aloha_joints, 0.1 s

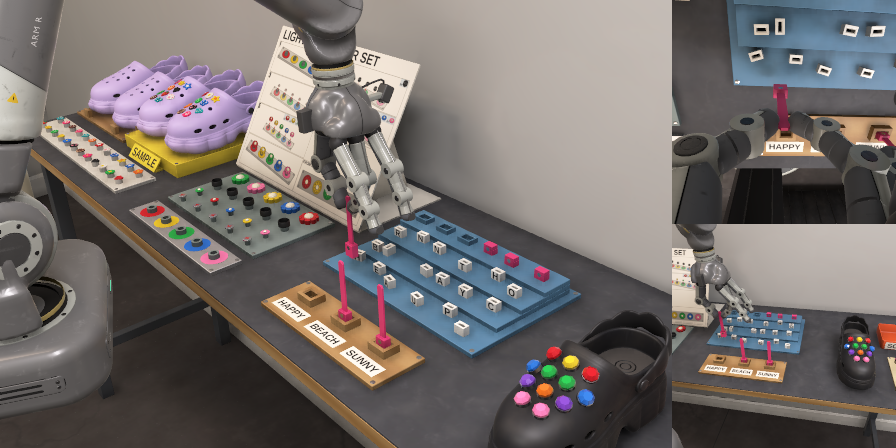R joints -29 17 -7 110 -18 62 73, 519 176 134, 3 -4 -100, 38 -92 5, 6, tips 0 -16 175, 30 100 173, 0 13 177, -30 104 172. Torso joints 692. Base. Camera 277 -920 666, 18 87 -45, 97 -23 -7
[-0.502, 0.289, -0.125, 1.913, -0.312, 1.090, 1.274, 0.04, 0.000, -0.016, 0.175, 0.030, 0.100, 0.173, 0.000, 0.013, 0.177, -0.030, 0.104, 0.172, 0.692, 0.000, 0.000, 0.000]

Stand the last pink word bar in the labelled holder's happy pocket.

[-0.501, 0.182, -0.135, 2.077, -0.313, 1.032, 1.294, 0.00, 0.000, -0.013, 0.174, 0.030, 0.100, 0.173, 0.000, 0.008, 0.175, -0.030, 0.102, 0.173, 0.692, 0.000, 0.000, 0.000]
